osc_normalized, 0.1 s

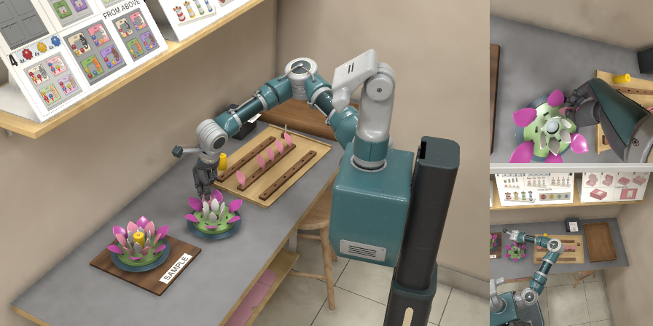R 526 -183 65, -26 30 -92, 63 -67 -39, 0, tips 14 40 124, 24 52 125, 5 53 124, -10 43 56, -22 42 51. Base. Camera -10 1113 1125, 25 -79 -56, -95 -30 0

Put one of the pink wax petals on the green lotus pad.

[0.000, 0.000, 0.000, 0.000, 0.000, 0.000, 1.00, 0.000, 0.000, 0.000, 0.000, 0.000, 0.000, 0.000, 0.000, 0.000, 0.000, 0.000, 0.000, 0.000, 0.000, 0.000, 0.000, 0.000, 0.000]
